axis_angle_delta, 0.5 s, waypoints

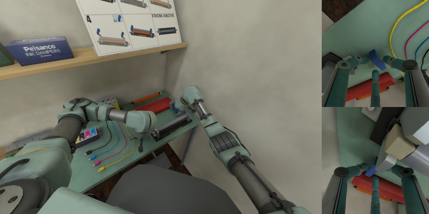R 669 73 27, 31 34 -89, -74 67 0, 36, tips 0 -28 147, 22 14 146, -21 13 146. L 412 227 27, 27 30 -91, -74 67 0, 38, tips 0 29 147, 22 -14 146, -22 -12 146. Base. Head 16 42. Camera 107 24 559, 71 20 -67, 27 -96 0

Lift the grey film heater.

right position: -0.8 -0.1 4.3; rotation: 0.35 0.33 -0.88 4.6; gripper: 4.8; thumb: 0.0 -0.3 0.0; index: 0.6 0.2 0.0; middle: -0.6 0.3 0.0
left position: 0.8 -0.1 4.4; rotation: -0.55 -0.23 0.80 5.1; gripper: 4.8; thumb: 0.0 0.3 0.0; index: 0.6 -0.2 0.0; middle: -0.6 -0.3 0.1
base: 0.0 0.0 0.0
